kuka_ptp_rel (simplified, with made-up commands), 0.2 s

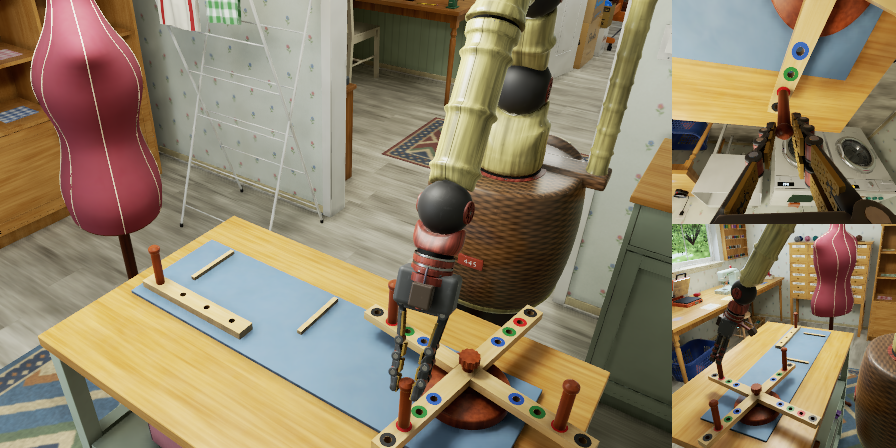R joints -5 17 42 87 12 7 -13, 697 83 173, 45 6 -89, -13 99 0, 23. Torso joints 387. Camera 1309 325 875, -72 -44 -54, -52 85 0

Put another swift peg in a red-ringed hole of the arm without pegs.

PTP_REL {A1 0.00, A2 0.07, A3 0.16, A4 -0.14, A5 0.12, A6 -0.09, A7 -0.13}
GRIP(13.6)
